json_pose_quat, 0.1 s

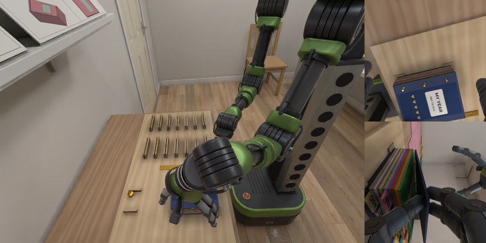R 443 388 879, 40 92 -3, -10 8 99, 0, tips 0 -9 145, 12 9 147, -12 8 147. L 526 558 963, 0 -2 -100, 94 -35 0, 126, tips 0 75 145, 12 -74 147, -12 -74 147. Base. Camera 505 800 1452, 4 -79 -62, -100 0 -7
{"right": {"position": [0.443, 0.388, 0.879], "rotation": [0.185, 0.100, 0.712, 0.670], "gripper": 0.000, "thumb": [0.000, -0.009, 0.145], "index": [0.012, 0.009, 0.147], "middle": [-0.012, 0.008, 0.147]}, "left": {"position": [0.526, 0.558, 0.963], "rotation": [0.007, 0.821, 0.571, -0.006], "gripper": 0.126, "thumb": [0.000, 0.075, 0.145], "index": [0.012, -0.074, 0.147], "middle": [-0.012, -0.074, 0.147]}, "base": [0.000, 0.000, 0.000]}

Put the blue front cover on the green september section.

{"right": {"position": [0.444, 0.390, 0.881], "rotation": [0.163, 0.101, 0.734, 0.652], "gripper": 0.006, "thumb": [0.000, -0.012, 0.144], "index": [0.012, 0.013, 0.146], "middle": [-0.012, 0.012, 0.146]}}
